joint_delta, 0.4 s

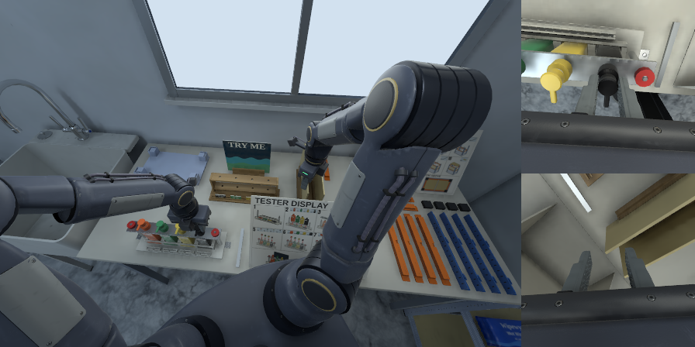R joints -22 16 -51 117 -8 44 -51, 349 -362 212, 0 0 -100, 50 -87 0, 42. L joints -16 40 14 115 -40 44 31, 372 45 158, -1 0 -100, -50 -86 0, 23. Torso joints 591. Base. Head -25 52. Camera 41 -33 798, 56 -26 -79, -42 -91 0

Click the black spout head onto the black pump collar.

R501501500500501499499500 L500500501498501502499513 B500500500 E501500
